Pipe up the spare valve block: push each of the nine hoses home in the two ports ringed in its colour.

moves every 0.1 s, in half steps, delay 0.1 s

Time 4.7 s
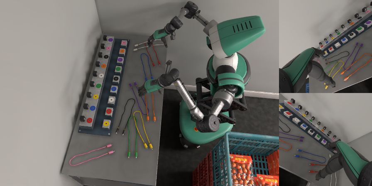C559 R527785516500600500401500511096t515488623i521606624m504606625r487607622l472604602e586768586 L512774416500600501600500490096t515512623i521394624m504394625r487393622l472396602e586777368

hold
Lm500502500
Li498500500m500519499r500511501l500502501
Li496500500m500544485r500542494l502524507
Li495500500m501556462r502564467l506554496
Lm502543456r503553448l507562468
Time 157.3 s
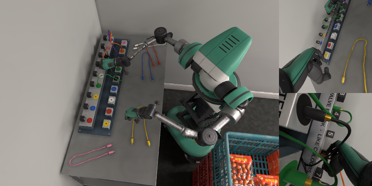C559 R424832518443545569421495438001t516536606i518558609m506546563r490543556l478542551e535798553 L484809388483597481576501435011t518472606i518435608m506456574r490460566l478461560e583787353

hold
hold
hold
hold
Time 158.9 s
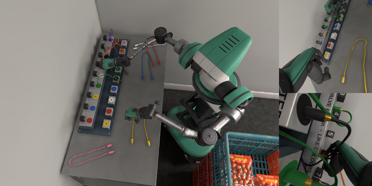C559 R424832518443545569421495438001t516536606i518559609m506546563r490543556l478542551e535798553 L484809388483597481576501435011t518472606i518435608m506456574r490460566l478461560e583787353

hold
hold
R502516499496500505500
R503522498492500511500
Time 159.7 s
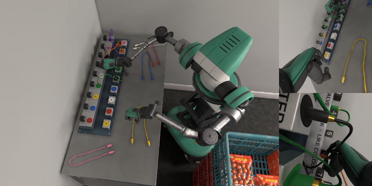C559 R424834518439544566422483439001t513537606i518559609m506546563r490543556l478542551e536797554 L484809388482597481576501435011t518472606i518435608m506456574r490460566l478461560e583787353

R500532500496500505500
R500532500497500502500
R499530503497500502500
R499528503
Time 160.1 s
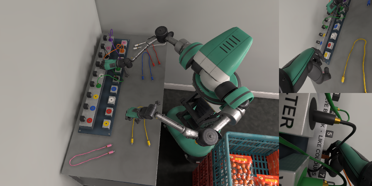C559 R424835518437544564423478440000t512537605i518560609m506546563r490543556l478542551e536796554 L484809388482597481576501435011t518472606i518435608m506456574r490460566l478461560e583787353

R498518501506500490500
R498508497514500481500
R498500497516500480500
R498494497512500484500
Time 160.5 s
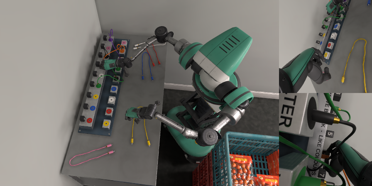C559 R424834518441545567422487439000t513537606i518559609m506546563r490543556l478542551e535797553 L484809388483597481576501435011t518472606i518435608m506456574r490460566l478461560e583787353

R500494496506500490500
hold
hold
hold
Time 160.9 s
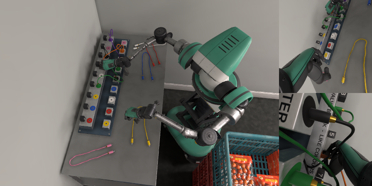C559 R424834518443546569421494439001t515537606i518559608m506546563r490543556l478542551e535798553 L483809388483597481576501435011t518472606i518435608m506456574r490460566l478461560e583787353

Rt505522485i505476484
Rt502508496i502491496
R501498497t500499500i500501500
hold
Rt500499499i499502499
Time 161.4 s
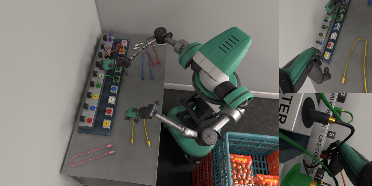C559 R424834517443546568421494439004t515534607i518561609m506546563r490543556l478542551e535798553 L484809388483597481576501435011t518472606i518435608m506456574r490460566l478461560e583787353

Rt500499499i500502499
Rt500495500i499505499m500499502r500499501l500499501
Rt501493500i499506500m500498506r500500503l501497503
Rt502494500i499503500m500498507r500499504l501498505
Rt502498500m500499507r500497505l500499503
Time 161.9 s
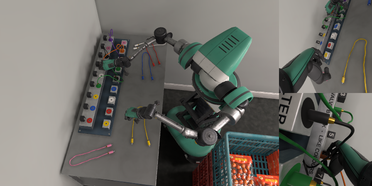C559 R424834517443546568421494439012t516528606i517566608m506544568r490542559l479540553e535798553 L484809388483597481576501435011t518472606i518435608m506456574r490460566l478461560e583787353

Rm500500506r500497504l500501504
Rr500498504l500499504
R505498497r500500502l501499504 L503498498
R526480485m500500501r500500502 L516488484495492498500
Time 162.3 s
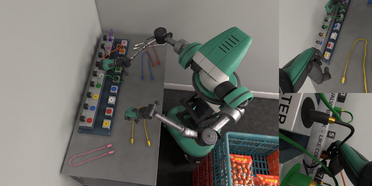C559 R424834517443546568421494439012t517528606i517566608m506543573r490539564l478539558e535798553 L484809388483597481576501435011t518472606i518435608m506456574r490460566l478461560e583787353

R549458473r500500502 L533478468490482499500
R571446467498500501500 L548468451487474498500
R586446466495502498500r500501501 L556464437486470499500
R593450467486506496500 L561462428488468500500
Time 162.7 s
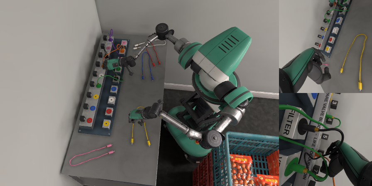C559 R438824511443547568421493439012t517528606i517566608m506543574r490540566l479539559e539787557 L493803378488595470586495449011t518472606i518435608m506456574r490460566l478461560e590783346

R590456464477510495500 L561462425490468499500e555474463
R581462457469512494500 L565464423492470498500
R574468448466514492500 L566464425493474499500
R562476434463514491500 L569468427496474500500
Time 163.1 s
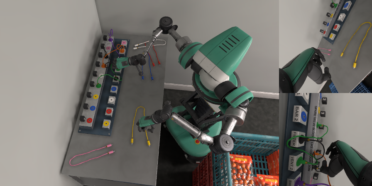C559 R458816500451565559416483449012t517528606i517566608m506543574r490540566l479539559e542779559 L509794359496592462596492471011t517472606i518435608m506456574r490460566l478461560e602779339

R550482422463514491500 L572468428496474500500
R542488411465512490500 L576472431497474499500
R534492404465512490500e434610434 L579474431498474501500
R527496400466514489500e433600416 L581476437501474502500e572492476
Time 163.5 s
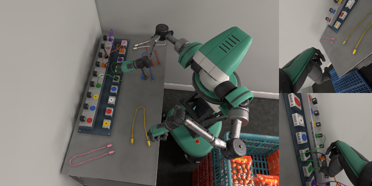C559 R466814480461582543410477462012t517528606i517566608m506543574r490540566l479539559e532797550 L526789345503592460599493491011t517472606i518435608m506456574r490460566l478461560e616778332

R522500399467512491500 L585478439501472502500e575490483
R517502399467512491500 L589480442503470501500
R515508398469512490500 L592484442504468503500
R514508396471510489500 L590484448506468506500
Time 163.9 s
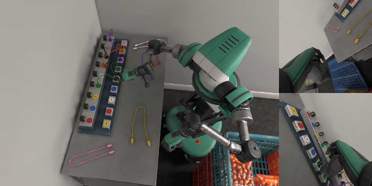C559 R470815460470591528406477475012t517528606i517566608m506543574r490540566l479539559e520812530 L543785334508593463599495510011t517472606i518435608m506456574r490460566l478461560e633778329

R514510396471510489500 L587488452508466507500
R512512397473510488500 L578492455510464506500
R510514398474508489500 L565494460511464508500
R510516398474508489500e494516419 L547496469511472508500
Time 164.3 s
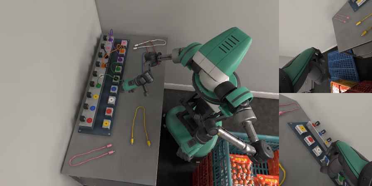C559 R473818437480597510403482486012t517528606i517566608m506543574r490540566l479539559e516819509 L560783325511595472594500535011t517472606i518435608m506456574r490460566l478461560e648780330

R510516398475508489500e498512421 L533496477509480504500
R512518397476508490500e503512423 L517498486505490502500
R513522399478508489500
R511522400479506491500
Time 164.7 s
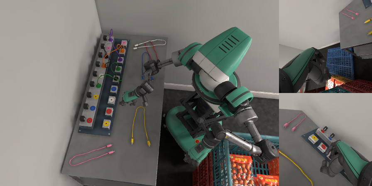C559 R476823412490599492401489495012t517528606i517566608m506543574r490540566l479539559e517821492 L564783321511597478590500543011t517472606i518435608m506456574r490460566l478461560e652780330

R512524402479506491500
R515530403481506490500
R515536403482506492500
R514544405484506493500e515496448
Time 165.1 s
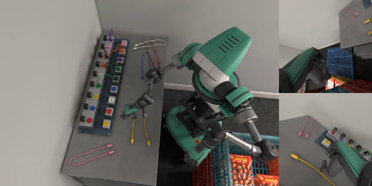C559 R479829393495598481400495500012t517528606i517566608m506543574r490540566l479539559e521823476 L564783322511597477590500543011t517472606i518435608m506456574r490460566l478461560e651780330

R512552411484504493500e511490457
R510562423488504495500e516500464
R509572438492502498500e523512467
R506568462e520518482
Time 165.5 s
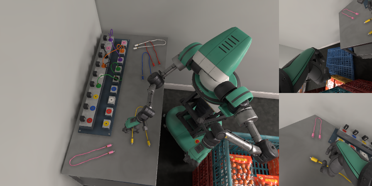C559 R481842375499596473400500503012t517528606i517566608m506543574r490540566l479539559e524823467 L564783322511597477590500543011t517472606i518435608m506456574r490460566l478461560e651780330

R502554483497500499500e514516497
R501532497 L501498502
hold
hold
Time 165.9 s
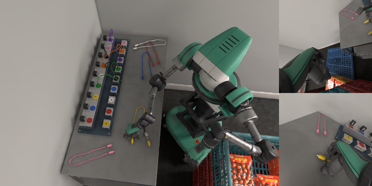C559 R482849373499596472400500503012t517528606i517566608m506543574r490540566l479539559e526825467 L564783322511597477590500543011t517472606i518435608m506456574r490460566l478461560e652780330

hold
R497502499
R495506498498500501500
R497510499
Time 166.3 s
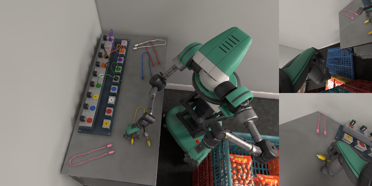C559 R481850373499596472400500503012t517528606i517566608m506543574r490540566l479539559e526825467 L564783322511597477590500543011t517472606i518435608m506456574r490460566l478461560e652780330

R498514501
R500514500
R500514500
R500510500
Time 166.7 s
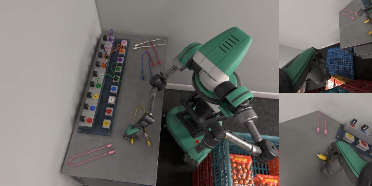C559 R481853373499596472400500503012t517528606i517566608m506543574r490540566l479539559e527826467 L564783322511597477590500543011t517472606i518435608m506456574r490460566l478461560e652780330

hold
hold
Rt500503500i500497500
Rt501505500i501495500
Ri501495500
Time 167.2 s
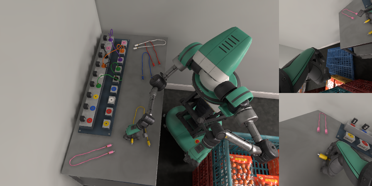C559 R481853373499596472400500503007t518531606i518563608m506543574r490540566l479539559e527827467 L564783322511597477590500543011t517472606i518435608m506456574r490460566l478461560e652780330

Rt500503500i501494500
Ri501495500
Ri501494500
Rt501508495i502491494m500500499r500500499l500500499
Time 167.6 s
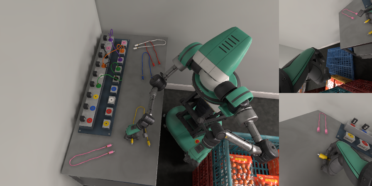C559 R481853373499596472400500503004t517532607i519558609m506543574r490540566l479539559e527827467 L564783322511597477590500543011t517472606i518435608m506456574r490460566l478461560e652780330

Rt503519488i504482486m500500497r500500497l500500498
Rt504527481i505477479l501500497
R501492502i505477481m500500497r500500497
R501484502t503528482i506475481m500500497r500500497l501501497
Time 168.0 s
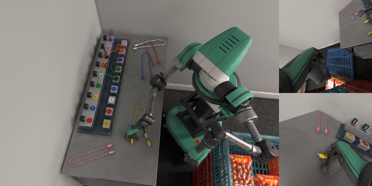C559 R481852373499596472400500503001t519535605i519557607m507543570r490540562l479539556e527827467 L564783322511597477590500543011t517472606i518435608m506456574r490460566l478461560e652780330

R500470500t503527482i506474480m500500497
R502462499m500500497r500500497l500500498
R502472499t503526481m500500497r500500497l500500498
hold
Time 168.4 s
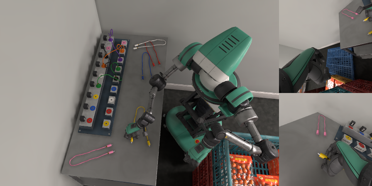C559 R481847373499596472400500503000t518535606i518558608m507544567r490540559l479540554e526825467 L564783322511597477590500543011t517472606i518435608m506456574r490460566l478461560e652780330

Ri506474478m500500497r500501498l500501498
hold
hold
Rm500501498r499501499l500501499
hold
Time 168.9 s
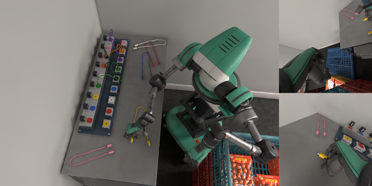C559 R481847373499596472400500503001t518535606i519558608m507544563r490541557l478541552e526825466 L564783322511597477590500543011t517472606i518435608m506456574r490460566l478461560e652780330

hold
Rr500501499
hold
hold
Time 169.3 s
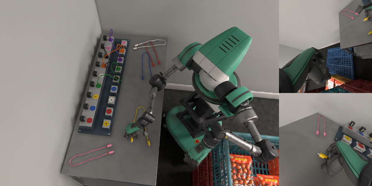C559 R481847373499596472400500503001t518535606i519558608m507545563r490542556l478541551e526825467 L564783322511597477590500543011t517472606i518435608m506456574r490460566l478461560e652780330

hold
hold
hold
hold
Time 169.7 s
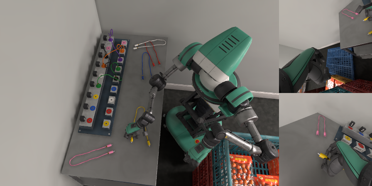C559 R481847373499596472400500503001t518535606i519558608m507545563r490542556l478541551e526825467 L564783322511597477590500543011t517472606i518435608m506456574r490460566l478461560e652780330

hold
hold
hold
hold
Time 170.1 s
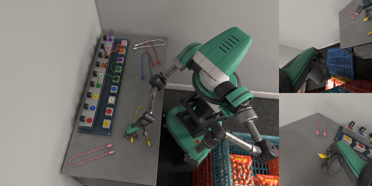C559 R481847373499596472400500503001t518535606i519558608m507545563r490542556l478541551e526825467 L564783322511597477590500543011t517472606i518435608m506456574r490460566l478461560e652780330

hold
hold
hold
hold
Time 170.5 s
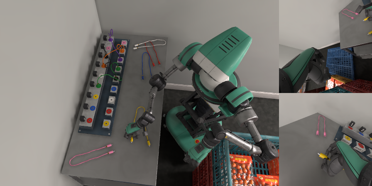C559 R481847373499596472400500503001t518535606i519558608m507545563r490542556l478541551e526825467 L564783322511597477590500543011t517472606i518435608m506456574r490460566l478461560e652780330

hold
hold
hold
hold
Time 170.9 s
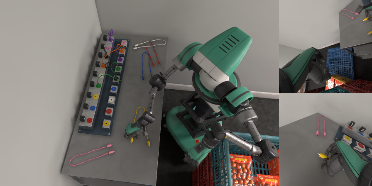C559 R481847373499596472400500503001t518535606i519558608m507545563r490542556l478541551e526825467 L564783322511597477590500543011t517472606i518435608m506456574r490460566l478461560e652780330

hold
hold
hold
hold
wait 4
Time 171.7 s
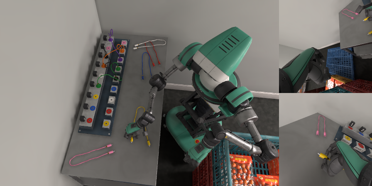C559 R481847373499596472400500503001t518535606i519558608m507545563r490542556l478541551e526825467 L564783322511597477590500543011t517472606i518435608m506456574r490460566l478461560e652780330

hold
hold
hold
hold
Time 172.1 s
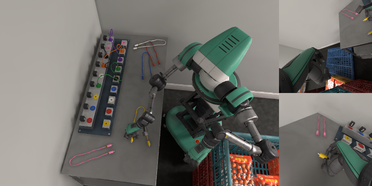C559 R481847373499596472400500503001t518535606i519558608m507545563r490542556l478541551e526825467 L564783322511597477590500543011t517472606i518435608m506456574r490460566l478461560e652780330

hold
hold
hold
hold
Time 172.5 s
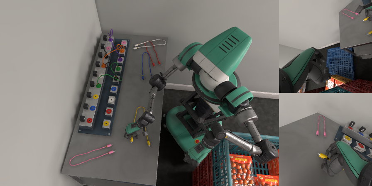C559 R481847373499596472400500503001t518535606i519558608m507545563r490542556l478541551e526825467 L564783322511597477590500543011t517472606i518435608m506456574r490460566l478461560e652780330

hold
hold
hold
hold
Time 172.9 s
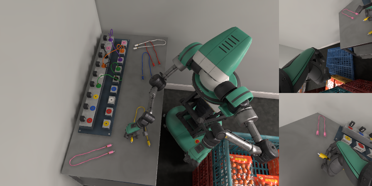C559 R481847373499596472400500503001t518535606i519558608m507545563r490542556l478541551e526825467 L564783322511597477590500543011t517472606i518435608m506456574r490460566l478461560e652780330

Rt503526482i507473477r500501499
hold
hold
hold
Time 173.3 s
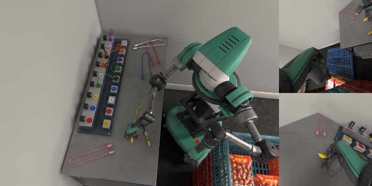C559 R481847373499596472400500503001t519535606i518558608m507545563r490543556l478541551e526825467 L564783322511597477590500543011t517472606i518435608m506456574r490460566l478461560e652780330

hold
R496470505504498503500
R491444509509496504500
R488438511519492505500
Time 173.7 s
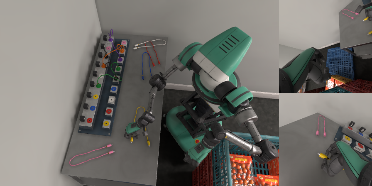C559 R480841374498597474400498502001t518535606i518558608m507545563r490543556l478541551e525822466 L564783322511597477590500543011t517472606i518435608m506456574r490460566l478461560e652780330

R483450511530488509500
R479458512534486511500
R476462515535486510500
R473464517535486510500
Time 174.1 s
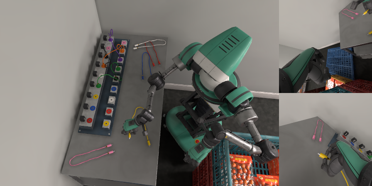C559 R476833377493600494401493492001t518535606i518558608m507545563r490543556l478541551e522812461 L564783322511597477590500543011t517472606i518435608m506456574r490460566l478461560e652780330

R469466519534484511500e490454490
R466468521534484511500e489456492
R462468523534486511500
R460472522534486511500
